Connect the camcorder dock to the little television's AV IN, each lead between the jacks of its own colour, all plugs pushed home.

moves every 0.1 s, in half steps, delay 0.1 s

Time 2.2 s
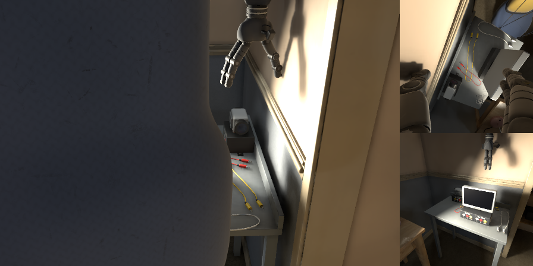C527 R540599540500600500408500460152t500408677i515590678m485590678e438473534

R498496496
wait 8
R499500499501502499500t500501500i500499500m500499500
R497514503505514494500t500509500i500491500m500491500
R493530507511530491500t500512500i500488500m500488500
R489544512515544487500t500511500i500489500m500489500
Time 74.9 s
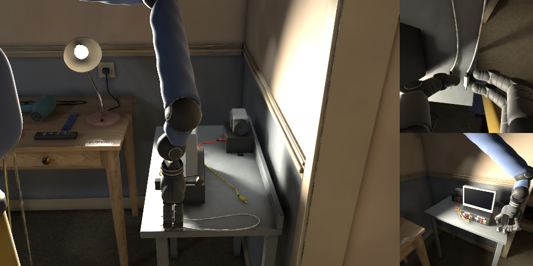C527 R481690477500600508503508400023t500476659i515522660m485522660e468539556

R496516499
R497508500
R499504501
hold
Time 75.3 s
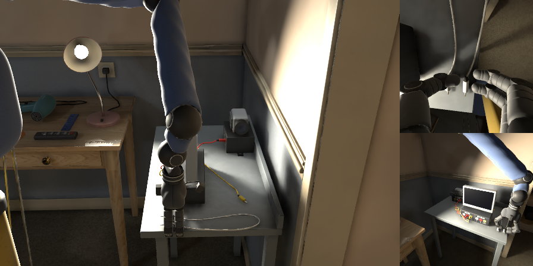C527 R481695477500600508503508400023t500477658i515522660m485522660e469541554

hold
hold
Rt500505501i500497501m500497501
Ri500496501m500496501
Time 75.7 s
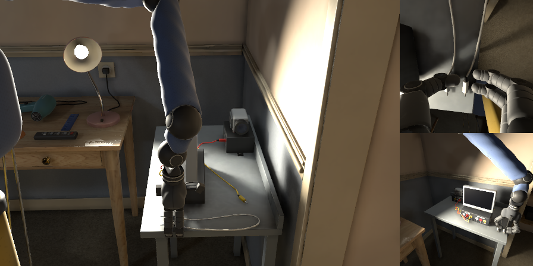C527 R481695477500600508503508400023t500476658i515522659m485522659e468541554

Rt500505500
Rt500504500i500496501m500496501
Ri500496500m500495500
Rt500503500i500495500
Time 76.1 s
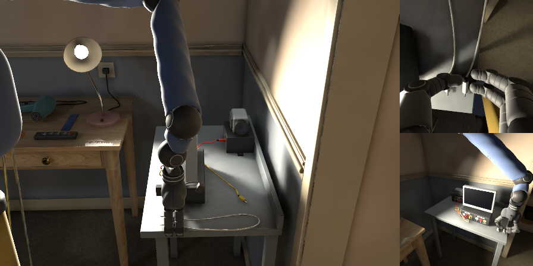C527 R481695477500600508503508400013t500482659i515518660m485518660e468541554

Rt500504499i500495500m500495500
Rt500504500i500496501m500496501
Rt500501500i500496501m500499501
Rt500499500i500495500m500501500
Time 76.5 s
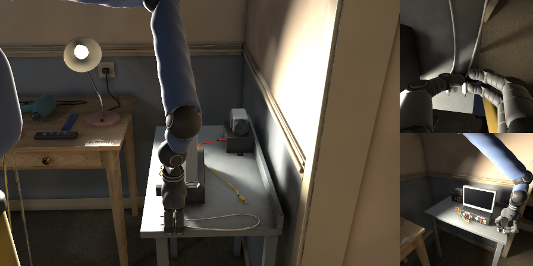C527 R481695477500600508503508400006t500485659i515513660m485513660e468541554

Ri500495500
Ri500495500
Ri500495500
Ri500495500
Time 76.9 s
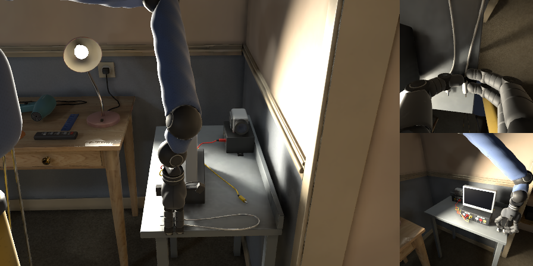C527 R481695477500600508503508400005t500484659i515509660m485513660e468541554

Rt500503499i500499499m500499500
Rt500505498i500498498m500498499
Rm500497499
R496492502i500498499
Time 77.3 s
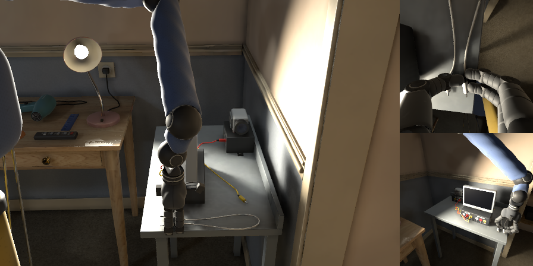C527 R481695477500600508503508400003t500484659i515506660m485513660e468541554

R496484502
R497474500
R497468497
R497464497
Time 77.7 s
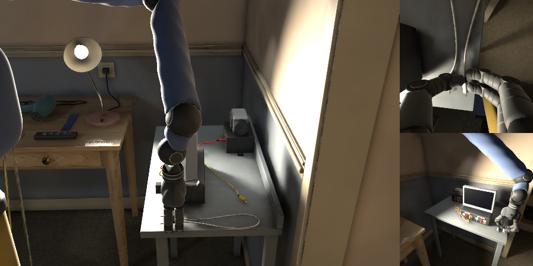C527 R481693478500600508503508400002t500485659i515507660m485513660e468540555

R499462499
R499474499
hold
R497498500
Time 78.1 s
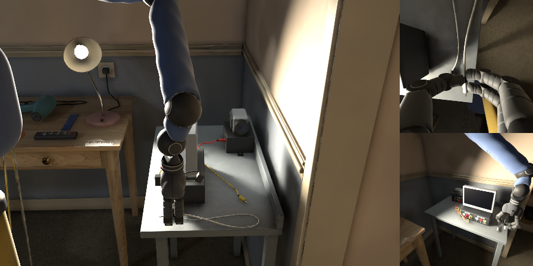C527 R481686477500600508503508400002t500485659i515507660m485513660e467537557

hold
R497494500
R497474500
R496456502500502497500
R481456512501516487500
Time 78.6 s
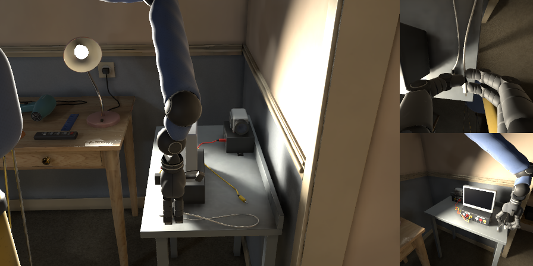C527 R481685478500600508503508400002t500485659i515507660m485513660e467536558

R460470529503532476500
R444484546509548467500
R439490555513558463500
R441494555517560470500
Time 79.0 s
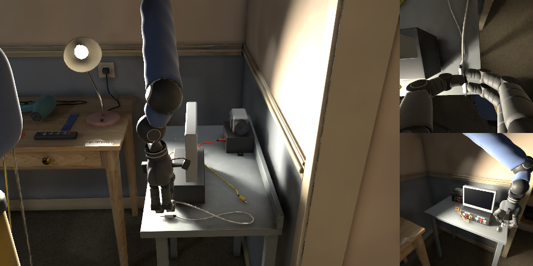C527 R475678483517598509484512402002t500485659i515507660m485513660e461533566

R450496554520556478500
R458500554523554483500
R470498556525550490500
R478498559527550495500
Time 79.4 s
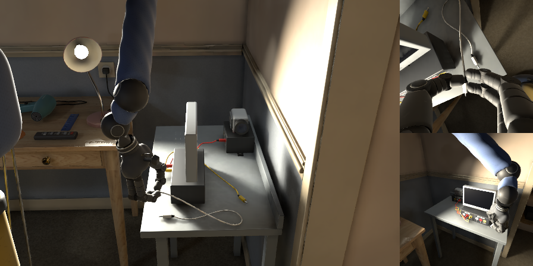C527 R466678495538592511449531420002t500485659i515507660m485513660e453531575

R484498559530552497500
R490498558531554502500
R495498558533554503500
R497498560534556504500
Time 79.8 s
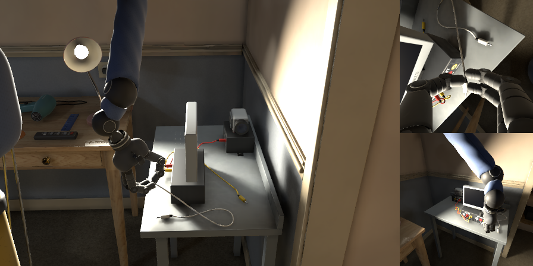C527 R463678508544588515425546452002t500486659i515507660m485513660e446526583

R497500557537556504500
R498498552538554505500
R496500548537554507500
R495500547537556510500
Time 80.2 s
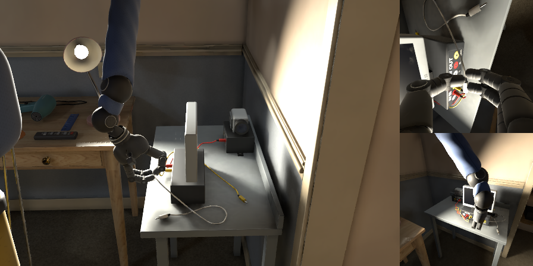C527 R463678520548585520413550498002t500486659i515507660m485513660e440522588

R494500548537558510500t500504498i500497498
R492498547535560513500m500497499
R489498547530560517500i500496498
R491500546525562520500t500505498m500496499
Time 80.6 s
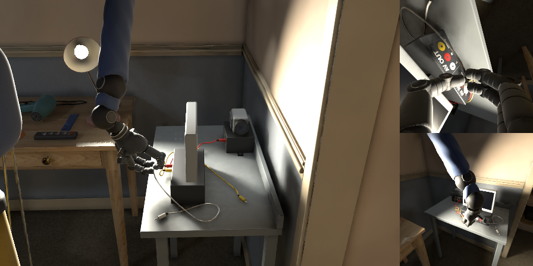C527 R462679531550583522419537546001t500486658i515507660m485513660e436518592

R491502551518568525500t500505497i500495498m500495498e444446538
R491502557510572531500t500506497e435434538
R494502557498572531500t500507496i500495497m500494497e432432535
R494506554487570532500i500495497e443436526
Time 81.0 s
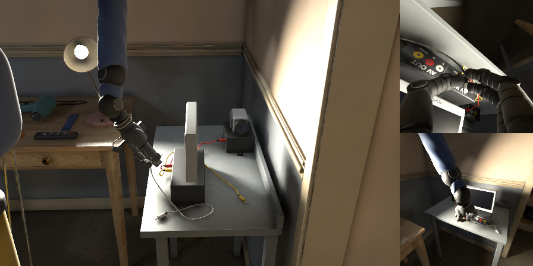C527 R460680542544589511446516583000t500486659i515506660m485512660e426507598

R498506544477562528500t500508496i500494497m500494497
R500508538471554525500m500493497
R503510530471544522500t500508495i500493496
R505512521471538520500t500509495m500492497
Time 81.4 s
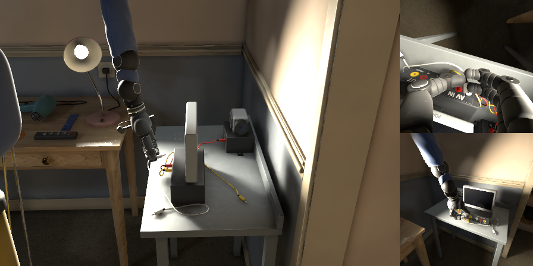C527 R459682551525595484485521597000t500487659i515505660m485512660e416497602

R506514514472532515500t500510494m500492496
R505514510476524511500i500492496
R503512506481518509500t500511493i500492495m500491495
R503508503485514508500
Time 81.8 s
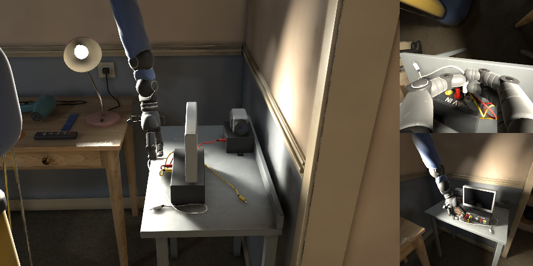C527 R459685555509592462504538592000t500487659i515505660m485512660e419499601

R503502500492508503500i500492495m500491496
R500500497
Rt500508495i500494496m500493497
hold
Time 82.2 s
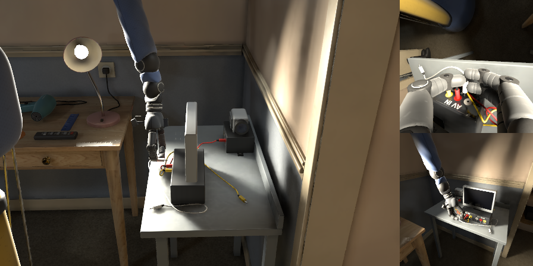C527 R460686555503589455509545589000t500487659i515505660m485511660e422502600

hold
hold
R503498497
hold
R503498497
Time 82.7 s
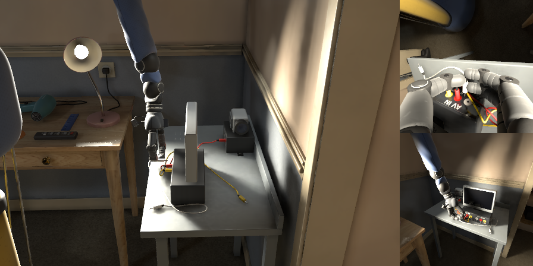C527 R460687555503589455509545589000t500487659i515505660m485511660e422502600

hold
R500498497
hold
R500492497499498501500
R501482501499494504500
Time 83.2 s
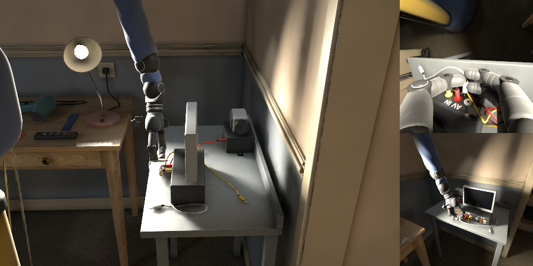C527 R460687555503589455509545589000t500487659i515505660m485511660e422502600

R507480501500490506500
R513486498500488506500
R514498497499490504500
R513508498
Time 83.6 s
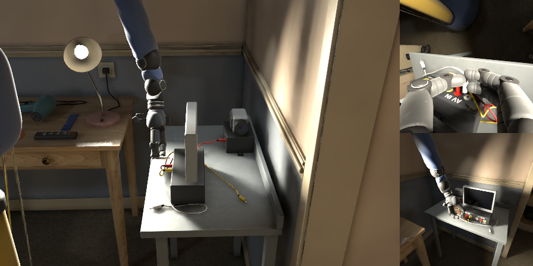C527 R462684555503589454501546589000t500487659i515505660m485511660e420500600

R510514498
R506516497
R501512499
hold
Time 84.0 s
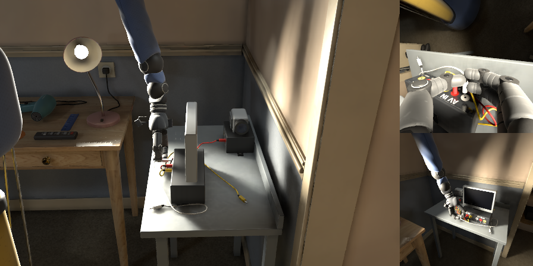C527 R463687555503589454500546589000t500487659i515505660m485511660e423503599

Rt500505497i500496498m500496498
hold
hold
R501498496503498497500
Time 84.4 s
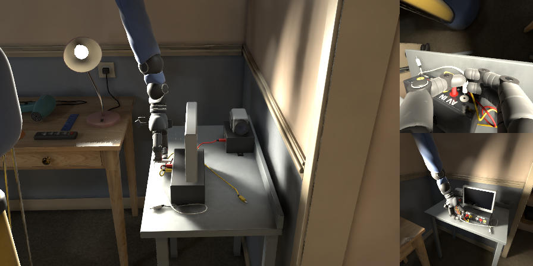C527 R463688555503589454500546589000t500487659i515505660m485512660e423504599

R504498496503496494500
R503496497501496496500
R501496499
R506498497
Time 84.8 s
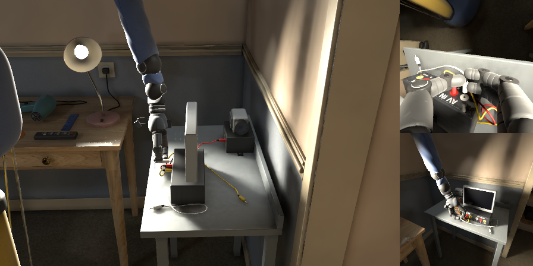C527 R464688555506589455499545589000t500487659i515505660m485512660e423504599

R508498497
R508498497
R507498498
hold
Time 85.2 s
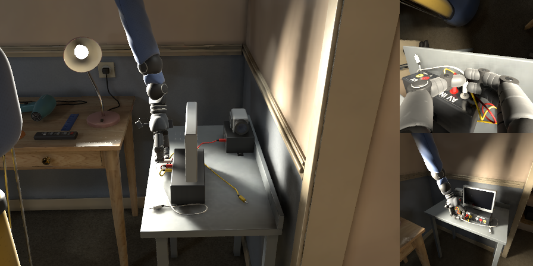C527 R465688555506589455499545589000t500487659i515505660m485512660e423504599

hold
hold
R507498498501502499500
R513498498500502500500
R517498496493502499500t500506496m500495498
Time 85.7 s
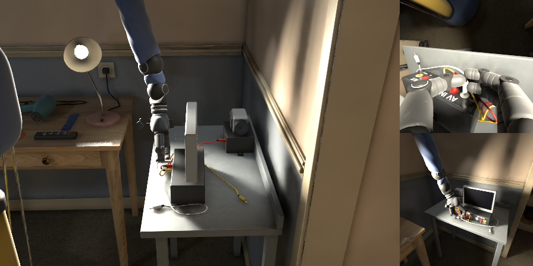C527 R466688555506589455500545589000t500487659i515505660m485512660e423504599

R518498498487500499500t500507496i500495497m500494498
R515498498497500500500t500508495i500494496m500493497
R514498497511500500500t500509495i500493496
R514496494518500501500t500510494m500492496
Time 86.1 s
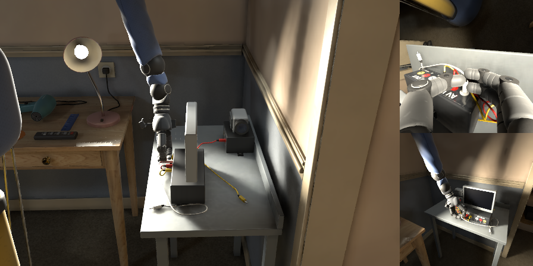C527 R468688555506588452500548588000t500487659i515505660m485511660e424506599

R515496495517500499500t500511493i500492495m500491496
R511498497504500501500
R510498498492500500500
R511498497484500499500
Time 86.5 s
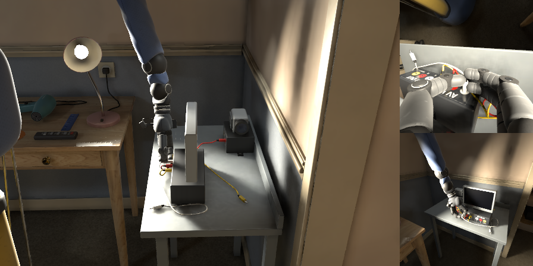C527 R469688555506591458500542591000t500487659i515504660m485511660e424504599

R513498498486500501500
R513498498497500500500
R513496495507500498500
hold
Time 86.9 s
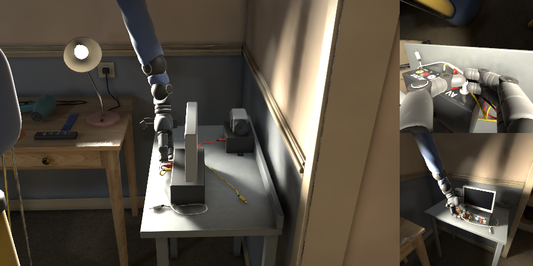C527 R469688555506588453500547588000t500487659i515504660m485511660e425506599

hold
hold
R507496495
R501496496
R498496496
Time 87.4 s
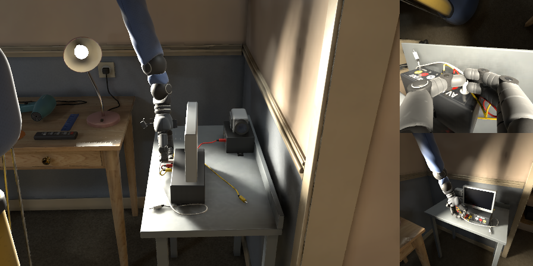C527 R469688555507589455500545589000t500487659i515504660m485511660e424505599

hold
hold
hold
Rt500506495i500498497m500496497
Rt500497498i500510499m500504499
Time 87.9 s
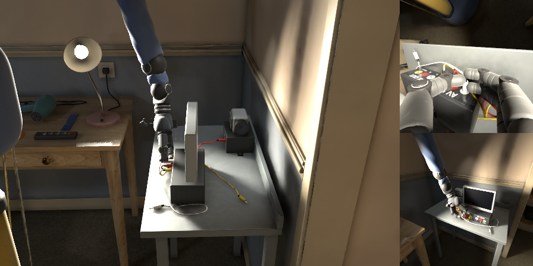C527 R469688555507589455500545589000t500487659i515504660m485511660e424505599

R501498496t500490500i500517500m500510500
Rt500489501i500517500m500511500
Rt500492501m500510501
Rt500497500i500504501m500507501
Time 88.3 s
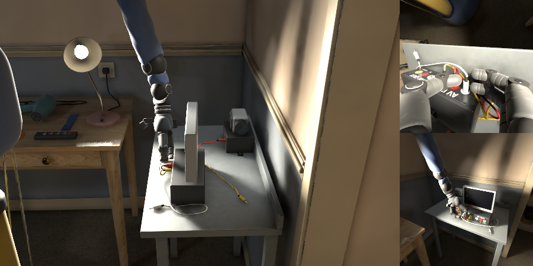C527 R469688555507589455500545589016t500479659i515518660m485518659e424505599

Rm500505501
hold
hold
Rm500498500
Rm500497500
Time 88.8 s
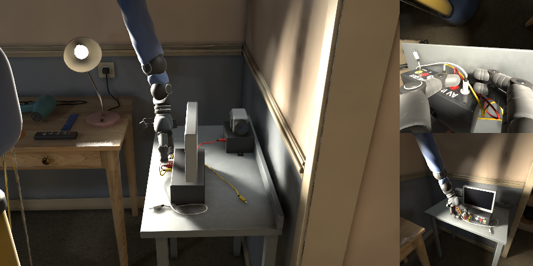C527 R469688555506589455500545589025t500476659i515522661m485526660e424505599

hold
Rm500498500
hold
R496488502m500498500
R489468512501500501500
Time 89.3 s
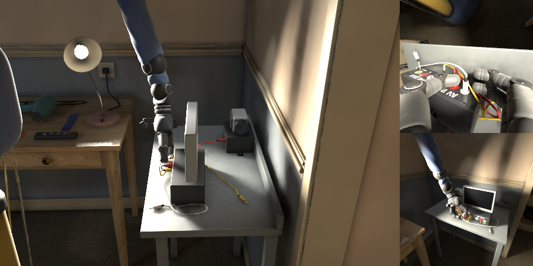C527 R469688555506589455500545589024t500476659i515522661m485523660e424505599

R485456513508492500500
R486460501522478493500
R487474485531466487500m500501500
R490482472535458483500
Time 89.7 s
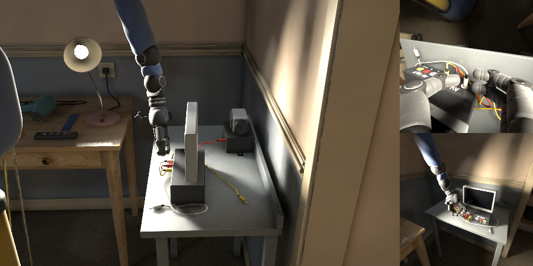C527 R466681557513593465492536593023t500476659i515522661m485521660e417498602

R494486468535452480500
R496488461532446477500
R498490458527440473500
R501492452517434470500
